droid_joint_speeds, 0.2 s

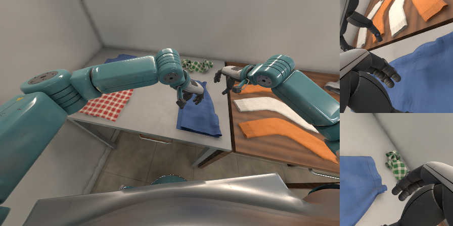R joints 38 58 -28 121 42 -69 32, 528 -285 922, 17 1 -99, 97 20 16, 57, tips 15 11 124, 21 83 125, 4 83 125. L joints 86 6 -83 95 64 -66 20, 441 -118 917, 1 7 -100, -36 93 7, 57, tips 15 -11 124, 21 -83 125, 4 -83 125. Torso joints 263. Base. Head -6 57. Camera 155 -7 1304, 54 -5 -84, -10 -100 0

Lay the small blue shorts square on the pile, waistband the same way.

[0.00, -0.13, -0.05, 0.23, -0.31, -0.51, 0.54, 0.41, 0.000, 0.000, 0.000, 0.000, 0.000, 0.000, 0.000, 0.000, 0.000, -0.02, 0.03, 0.02, -0.08, -0.16, -0.03, 0.28, 0.41, 0.000, 0.000, 0.000, 0.000, 0.000, 0.000, 0.000, 0.000, 0.000, 0.000, 0.000, 0.000, 0.00, 0.00, 0.00]
